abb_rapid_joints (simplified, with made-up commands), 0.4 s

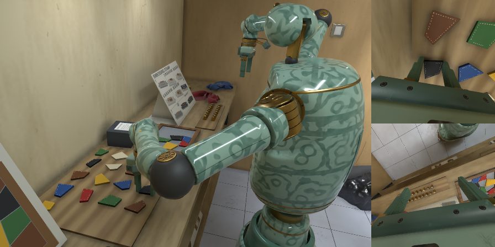R joints 29 135 -3 129 164 -94 53, 307 -362 311, 0 0 -100, 0 100 0, 110. L joints 76 63 -80 114 107 -101 -3, 437 303 25, 0 0 -100, 100 8 0, 42. Torso joints 279. Base. Camera 31 909 585, 38 -83 -40, -90 -43 4
T_ROB_R: MoveAbsJ [28.9,134.9,-3.3,128.6,163.9,-94.4,53.1], v10, fine, tool0;
T_ROB_R: g_MoveTo 110.0;
T_ROB_L: MoveAbsJ [75.6,63.0,-80.1,114.0,106.5,-100.8,-3.3], v10, fine, tool0;
T_ROB_L: g_MoveTo 42.2;
Set_torso [278.8];
Set_base [0.0,0.0,0.0];

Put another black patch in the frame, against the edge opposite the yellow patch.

T_ROB_L: MoveAbsJ [78.9,63.6,-79.8,115.7,110.6,-104.6,-0.8], v60, fine, tool0;
T_ROB_L: g_MoveTo 37.1;
